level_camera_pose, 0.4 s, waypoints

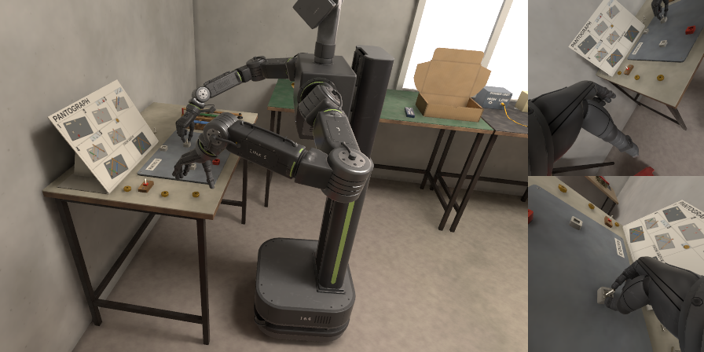R -295 660 1350, -2 100 -9, -59 -9 -80, 8, tips 12 25 104, 13 54 105, 5 37 62, -8 34 55, -18 33 50. L -152 506 794, 0 100 0, 85 0 -53, 81, tips 13 10 103, 18 -89 104, 3 -90 105, -11 -90 102, -24 -88 86. Base. Camera 699, 3 52 85, 100 -6 0
R426665588498600491441491420008t500500500i500500500m500500500r500500500l500500500 L462626448500600500585500447081t500500500i500500500m500500500r500500500l500500500 B500500500

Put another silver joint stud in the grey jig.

R426646588498600491441491420008l501500499
